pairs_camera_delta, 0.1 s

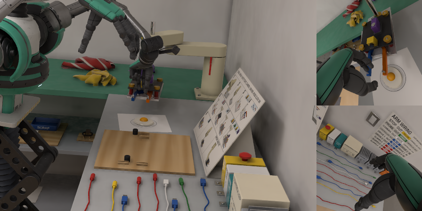R -114 -125 1195, -7 95 31, 100 9 -4, 96, tips 15 -12 123, 21 106 124, 4 106 125, -13 107 122, -28 104 102. L -56 -66 2036, -7 95 30, 33 31 -89, 32, tips 15 -24 124, 23 -70 125, 6 -70 126, -10 -40 66, -21 -39 59. Base. Camera 713, 8 -95 -31

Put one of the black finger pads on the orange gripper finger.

R: position x=+0 y=+0 z=+0 thumb thumb_x=+0 thumb_y=+0 thumb_z=+0 index index_x=+0 index_y=+0 index_z=+0 middle middle_x=+0 middle_y=+0 middle_z=+0 ring ring_x=+0 ring_y=+0 ring_z=+0 little little_x=+0 little_y=+0 little_z=+0 | L: position x=-5 y=+22 z=-23 rotation rx=-0.9 ry=+9.0 rz=+3.1 grip=-1 thumb thumb_x=+0 thumb_y=+1 thumb_z=+0 index index_x=+0 index_y=+0 index_z=+0 middle middle_x=+0 middle_y=+0 middle_z=+0 ring ring_x=+0 ring_y=+0 ring_z=+0 little little_x=+0 little_y=+0 little_z=+0 | base forward=+0 left=+0 turn_left=+0.0
